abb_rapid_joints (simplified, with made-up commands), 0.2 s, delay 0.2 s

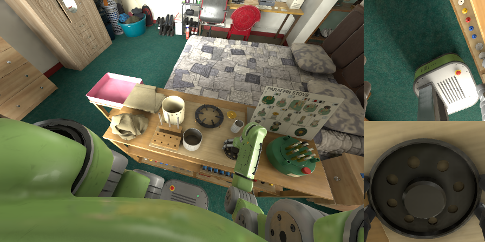R joints 7 -6 19 96 127 139 40, 435 -242 23, 0 0 -100, 18 98 0, 117, tips 20 -67 148, 18 66 147, -18 67 147, -18 -67 147. L joints 90 -24 46 86 53 -139 114, 83 528 49, 0 0 -100, 87 -50 0, 126, tips 18 74 147, 18 -74 147, -18 -74 147, -18 74 147. Torso joints 748. Base. Camera 98 19 781, 51 14 -85, 26 -97 0
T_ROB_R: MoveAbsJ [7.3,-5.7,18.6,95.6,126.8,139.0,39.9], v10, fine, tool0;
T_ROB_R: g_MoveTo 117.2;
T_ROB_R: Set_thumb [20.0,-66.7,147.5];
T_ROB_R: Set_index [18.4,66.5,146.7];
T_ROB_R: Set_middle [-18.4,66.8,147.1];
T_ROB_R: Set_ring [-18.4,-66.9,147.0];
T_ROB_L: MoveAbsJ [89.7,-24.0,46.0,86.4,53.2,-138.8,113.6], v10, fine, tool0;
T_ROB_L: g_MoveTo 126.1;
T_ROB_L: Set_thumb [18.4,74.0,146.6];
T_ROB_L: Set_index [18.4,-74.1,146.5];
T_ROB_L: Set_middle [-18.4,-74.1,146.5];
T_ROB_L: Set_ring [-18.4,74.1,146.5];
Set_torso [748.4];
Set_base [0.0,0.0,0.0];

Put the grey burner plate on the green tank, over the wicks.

T_ROB_R: MoveAbsJ [10.4,-9.9,34.6,92.1,110.4,159.0,22.5], v400, fine, tool0;
T_ROB_R: g_MoveTo 102.4;
T_ROB_R: Set_thumb [18.1,-32.7,149.6];
T_ROB_R: Set_index [18.4,12.5,144.7];
T_ROB_R: Set_middle [-18.4,13.8,146.1];
T_ROB_R: Set_ring [-18.4,-12.9,145.0];
